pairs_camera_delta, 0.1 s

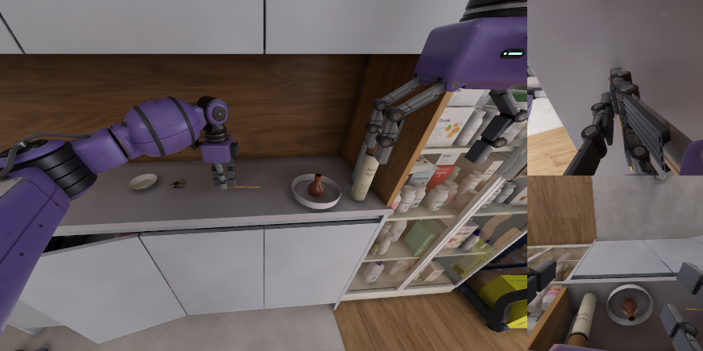R 251 -30 284, 0 83 56, -98 -10 15, 128. L -140 27 628, 0 83 56, 2 -56 82, 4. Camera 435, 0 -83 -56

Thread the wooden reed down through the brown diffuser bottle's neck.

R: position x=+0 y=+0 z=+0 | L: position x=+0 y=-7 z=-5 rotation rx=-0.2 ry=-0.1 rz=+0.0 grip=-4
